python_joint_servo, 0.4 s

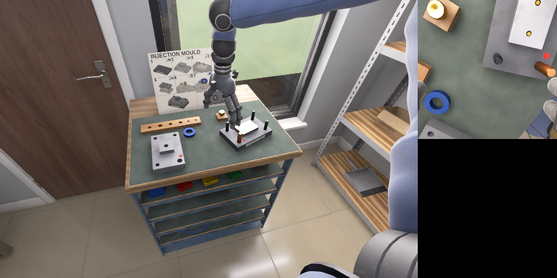R joints 121 42 -123 109 -72 18 -51, 736 -277 146, 0 0 -100, -91 -40 -1, 146, tips 0 -86 177, 15 83 178, -15 83 178. Torso joints 657. Camera 134 -32 618, 69 -22 -69, -31 -95 0
arm.servo_j([2.116, 0.736, -2.140, 1.904, -1.264, 0.306, -0.883])
arm.gripper.move(0.146)
arm.move_thumb(0.000, -0.086, 0.177)
arm.move_index(0.015, 0.083, 0.178)
arm.move_middle(-0.015, 0.083, 0.178)
torso.move(0.657)

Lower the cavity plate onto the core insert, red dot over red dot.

arm.servo_j([2.106, 0.637, -2.123, 1.927, -1.221, 0.317, -1.076])
arm.gripper.move(0.145)
arm.move_thumb(0.000, -0.084, 0.177)
torso.move(0.659)
